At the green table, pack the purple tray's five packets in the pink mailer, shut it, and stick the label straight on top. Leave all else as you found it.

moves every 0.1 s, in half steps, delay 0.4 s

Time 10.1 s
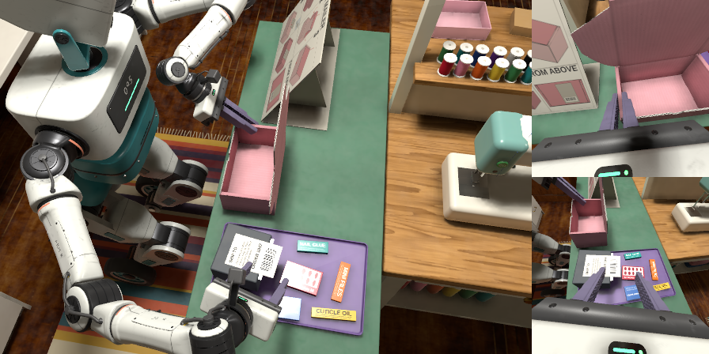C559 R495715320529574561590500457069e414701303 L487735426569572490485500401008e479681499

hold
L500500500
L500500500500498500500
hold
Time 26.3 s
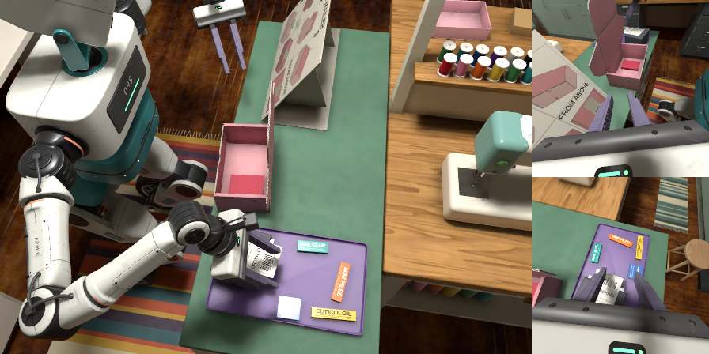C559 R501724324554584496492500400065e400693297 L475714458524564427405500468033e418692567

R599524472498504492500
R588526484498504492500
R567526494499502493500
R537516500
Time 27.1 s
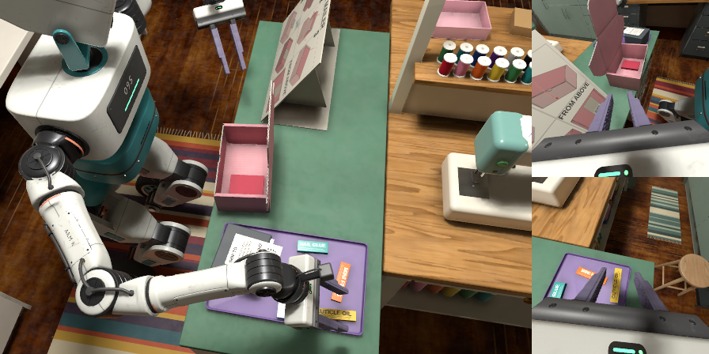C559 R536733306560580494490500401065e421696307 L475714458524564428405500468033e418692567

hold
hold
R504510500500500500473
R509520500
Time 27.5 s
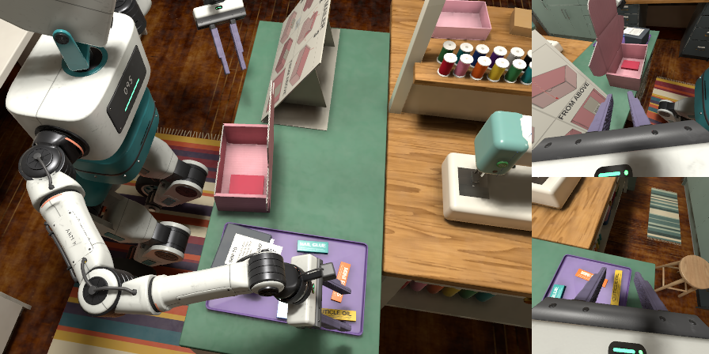C559 R536733306561579494490500401065e422696307 L475714458524564427405500468033e418692567

R511526501
R511526504
R510524503
R511524501
R512528500
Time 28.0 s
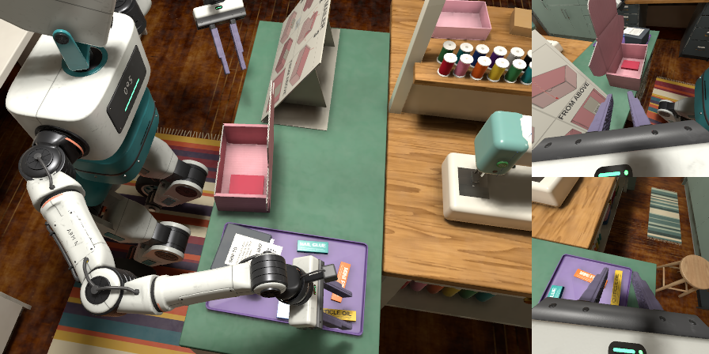C559 R538736306561579494490500401045e423697308 L475714458524564427405500468033e418692567

R514534499
R516538500
R514538499
R510524499
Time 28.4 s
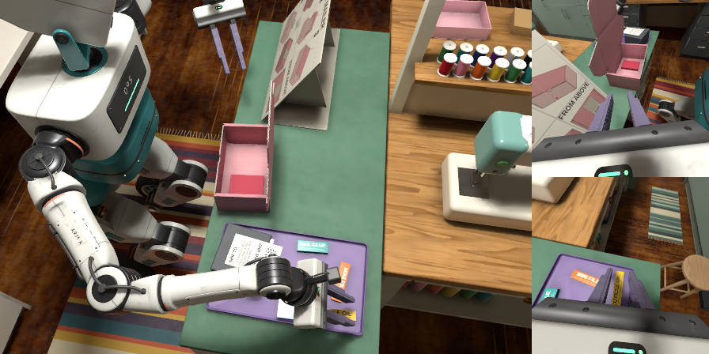C559 R540741306561579494490500401038e424699309 L475714458524564427405500468033e418692567

hold
hold
hold
hold
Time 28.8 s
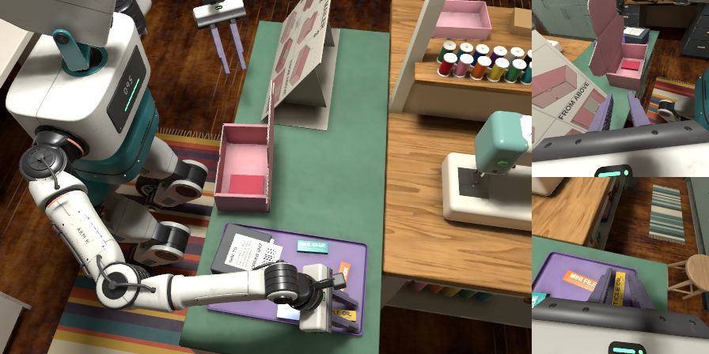C559 R543749306561579494490500401038e427702311 L475714458524564427405500468033e418692567

R500500500500500500462
hold
hold
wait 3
R498486504
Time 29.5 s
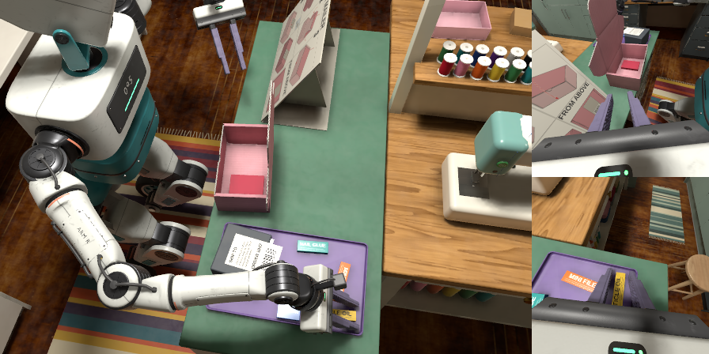C559 R543749306561579494490500401037e427702312 L475714458524564427405500468033e418692567

R491458509
R474432518
R454424534500498500500
R437430545
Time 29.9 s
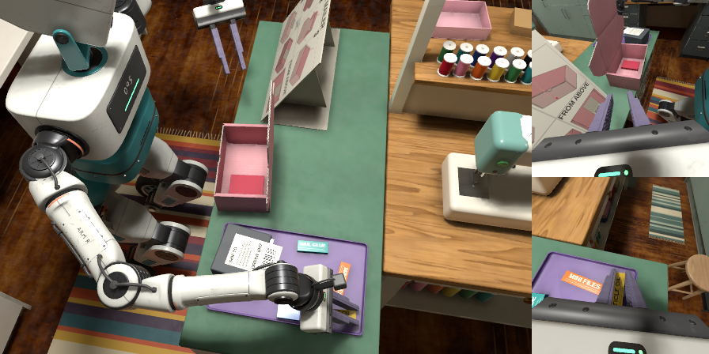C559 R543749306561579494490500401021e427702312 L475714458524564427405500468033e418692567

R426440553
R418452558502498501500
R414462562
R411470563
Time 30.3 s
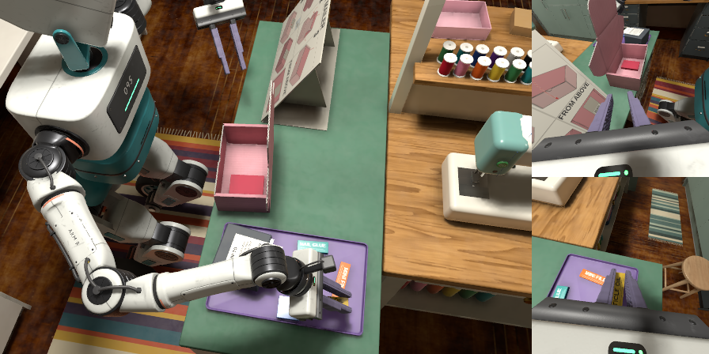C559 R536735312562579494490500400021e423698308 L475714458524564427405500468033e418692567

R413476564501498503500
R413482567e464488487
R415488572501498503500e469486490
R420494579
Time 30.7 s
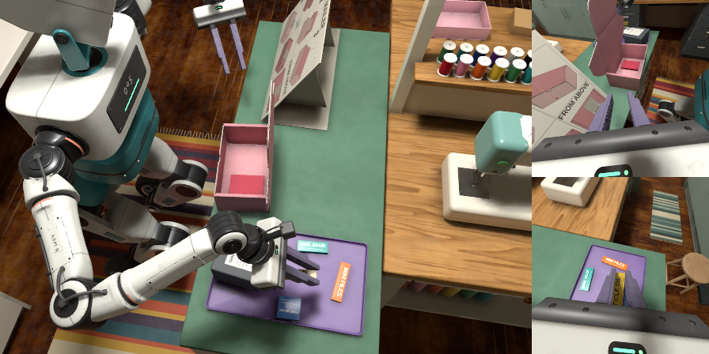C559 R518725324562578494491500400021e411695301 L475714458524564427405500468033e418692567

R428500586501498503500
R438504593
R452506601502498501500
R469508606
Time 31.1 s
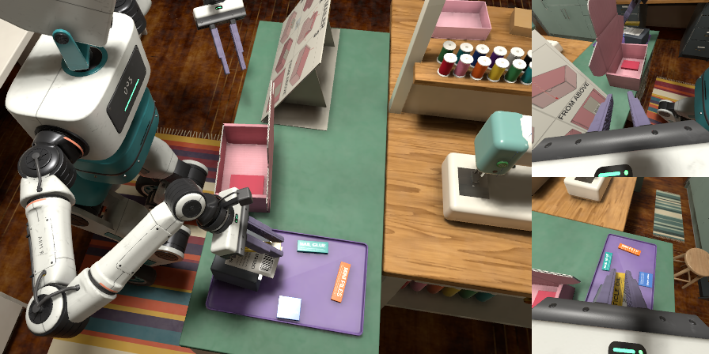C559 R500721339562578495492500400021e403692298 L475714458524564427405500468033e418692567

R485510610499498502500e592484544
R499510611
R509506612502498501500
R517504610
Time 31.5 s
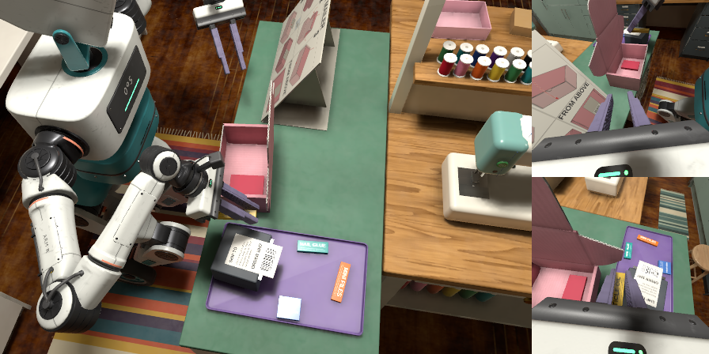C559 R487722360562578495493500400021e408691300 L475714458524564427405500468033e418692567

R523502608500498500500
R522502601
R517502587501498498500
R510500558
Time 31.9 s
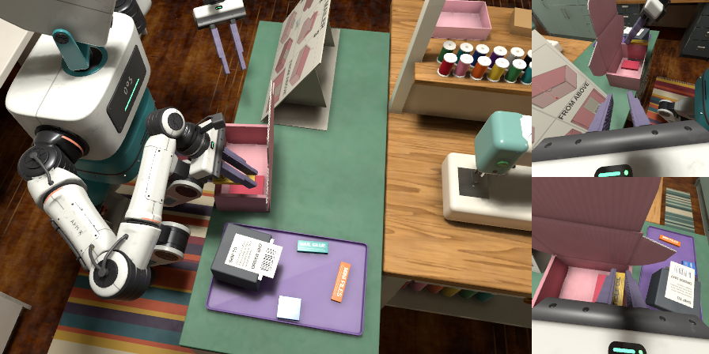C559 R488724384561579496493500400021e429688313 L475714458524564428405500468033e418692567

R504500525
R502500505
hold
hold
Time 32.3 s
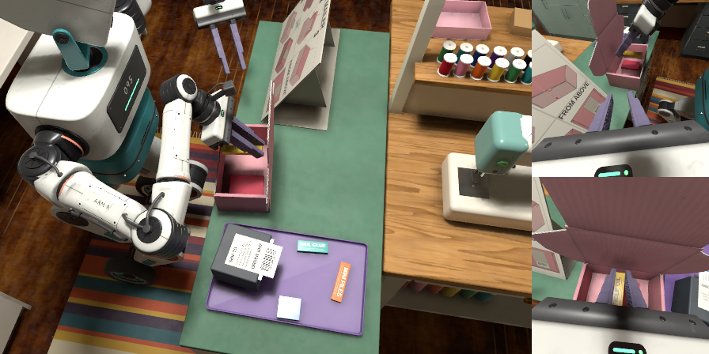C559 R492724404561579496494500400021e445686332 L475714458524564428405500468033e418692567

hold
hold
hold
R500522500
R501544498
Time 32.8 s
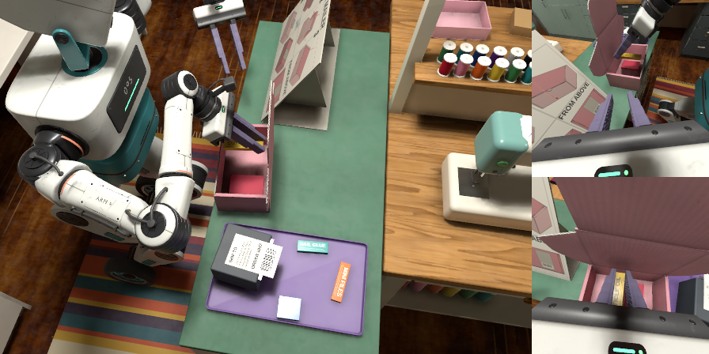C559 R492724406562579497495500400021e447686334 L475714458524564427405500468033e418692567

R499566497
R499578497e498536492
R501576498
R500566500
R498550499
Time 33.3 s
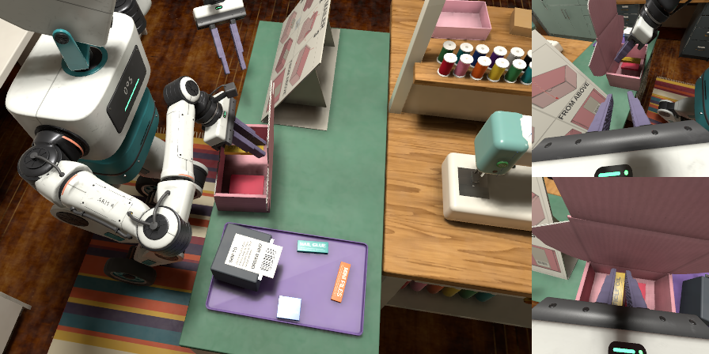C559 R493730405562579497494500400021e447689334 L475714458524564427405500468033e418692567

R498534499
R500518500
hold
R500500500
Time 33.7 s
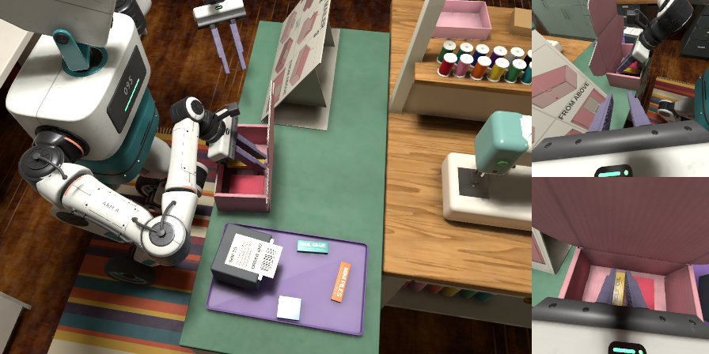C559 R492746405561579497494500400021e446697333 L475714458524564427405500468033e418692567

hold
R498500499500500500510
R500500500500500500508
hold
hold
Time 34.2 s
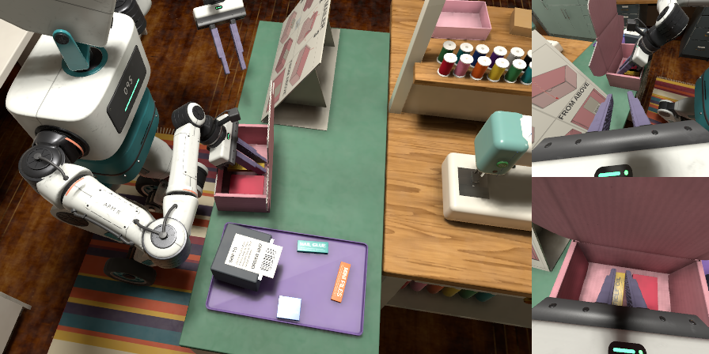C559 R492749405561579497495500400021e446699332 L475714458524564427405500468033e418692567

R498496499
R496474500
R490448501
R486424501
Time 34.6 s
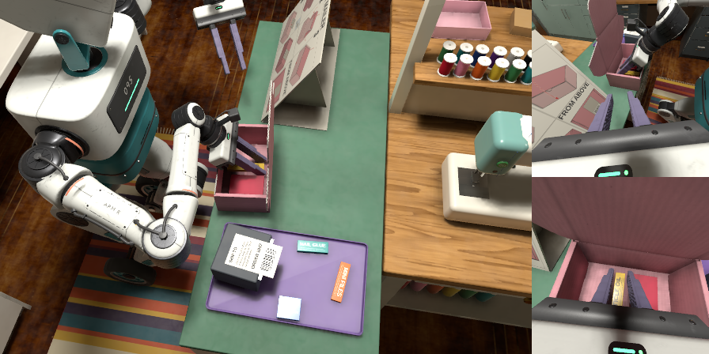C559 R492749405561579497495500400029e446699332 L475714458524564427405500468033e418692567

R484412500
R486422501e502448505
R490440501e498448504
R496468500e498468504
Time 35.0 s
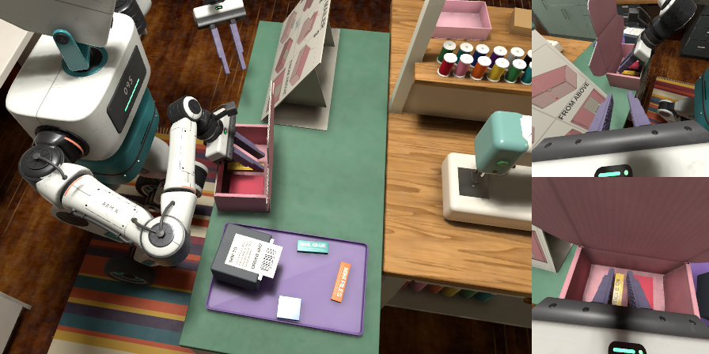C559 R491742405562579497495500400029e446697332 L475714458524564427405500468033e418692567

R497490501e499486502
hold
hold
R506480476500502500540
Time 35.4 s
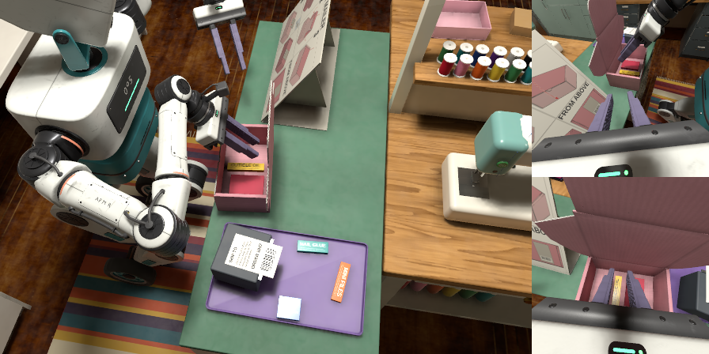C559 R488726405562579497495500400029e446686333 L475714458524564427405500468033e418692567

R511458451500504500540
R504440434500504500540
R495432426500506500540e448456444
R485428423500506500540e439450444
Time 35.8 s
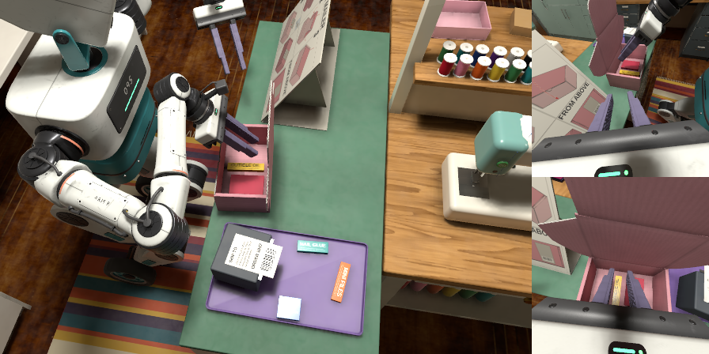C559 R488726405561579497495500400029e446684333 L475714458524564427405500468033e418692567

R478428424500508500540e441462450
R480434420500508500524e436466454
R487440415499510502500e432470454
R501448407499510502500e438486459
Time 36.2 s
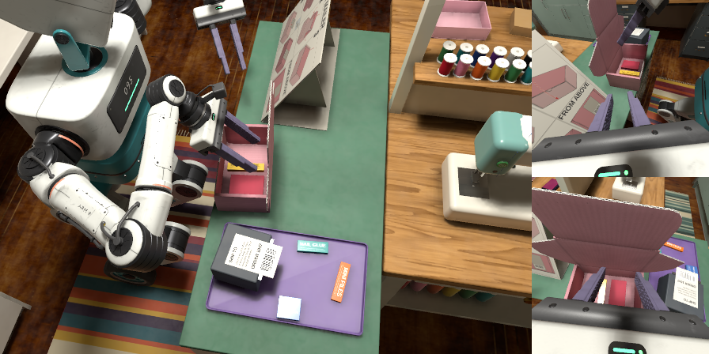C559 R488712390562579494491500400076e438678323 L475714458524564427405500468033e418692567

R516460404500510500500
R536478406500510500500
R552496410498510499500
R564514416498510499500
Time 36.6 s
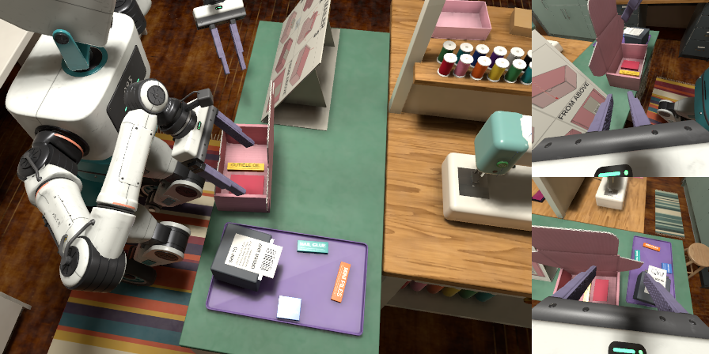C559 R484698372561579491485500401111e423671312 L475714458524564427405500468033e418692567

R571524425498510499500
R577536435498508499500
R578546445498506499500
R577556451498506499500
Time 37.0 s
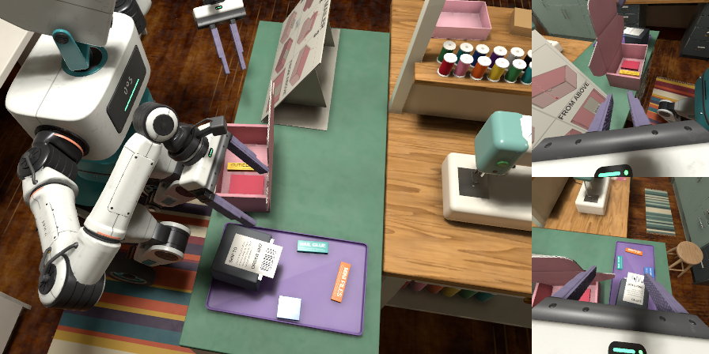C559 R493694352560579487478500402111e415674306 L475714458524564427405500468033e418692567

R576562457499506497500
R574568465499506497500
R571574470
R565580476499504497500
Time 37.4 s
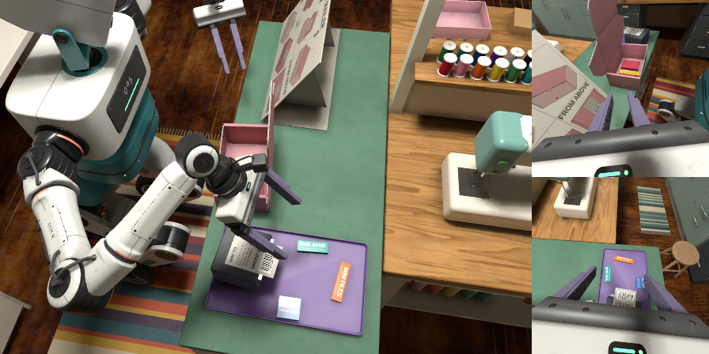C559 R509703338558579483473500404111e416679305 L475714458524564427405500468033e418692567

R559584480499504497500
R549574486
R537558491501502498500
R521532495501502498500
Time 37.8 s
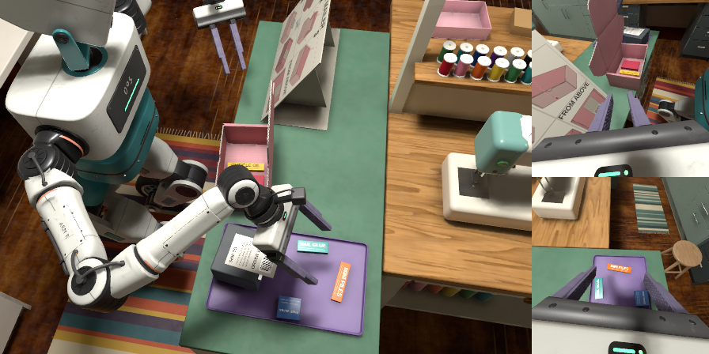C559 R525718330558579481469500405111e422685308 L475714458524564427405500468033e418692567

R507510499
hold
hold
hold
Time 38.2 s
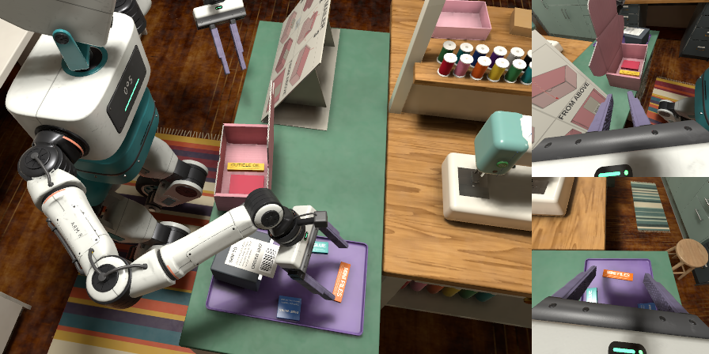C559 R534733326557579480467500406111e427691311 L475714458524564427405500468033e418692567

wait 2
R510524499
R520548497
R523556496
R522552494
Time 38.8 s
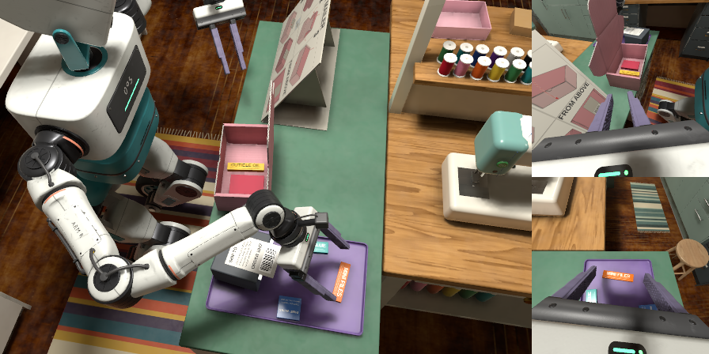C559 R534733326558579480467500406111e427692311 L475714458524564427405500468033e418692567

R519548494
R516542495
R509522496
hold
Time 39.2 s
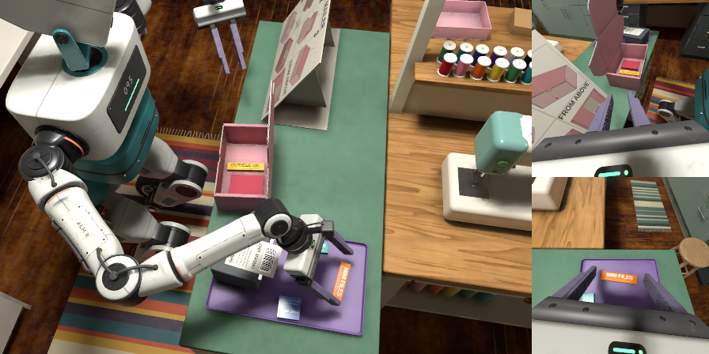C559 R538742326558579480467500406111e429695312 L475714458524564427405500468033e418692567

hold
R500502500500500500460
R500502500500500500460
R500502500500500500460
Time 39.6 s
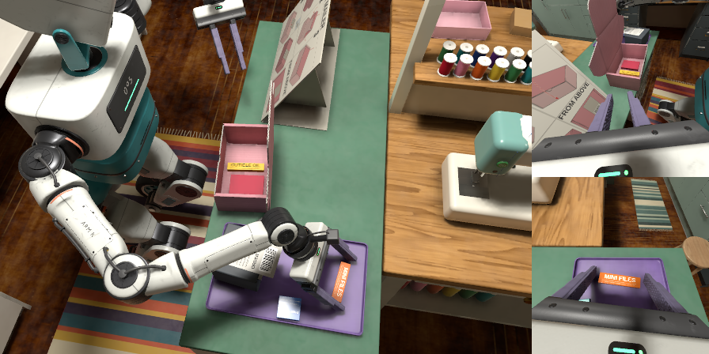C559 R541749325558579480467500406111e431699314 L475714458524564427405500468033e418692567

hold
R500502500500500500460
R500502500500500500490
R498486499500500500490
R495456502500498500490
R485422506
